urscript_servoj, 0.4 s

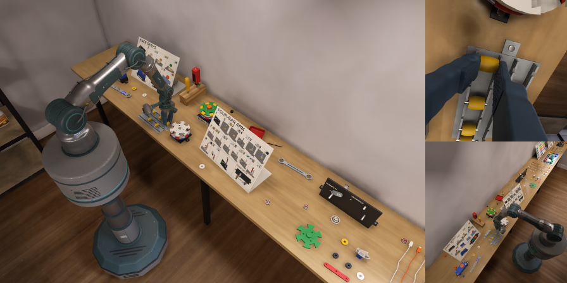R joints 45 74 84 3 31 -84, 418 -378 851, -10 13 -99, -59 79 17, 23. Torso joints 427. Base. Camera -943 -486 2235, 64 -9 -77, -16 -99 -1
servoj([0.7847, 1.2839, 1.4700, 0.0521, 0.5492, -1.4731])
rq_move(189)
set_torso([0.427])
set_base([0.000, 0.000, 0.0000])

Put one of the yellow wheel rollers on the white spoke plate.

servoj([0.8077, 1.1402, 1.5914, 0.0108, 0.5760, -1.5571])
rq_move(255)
set_base([0.000, 0.000, 0.0001])
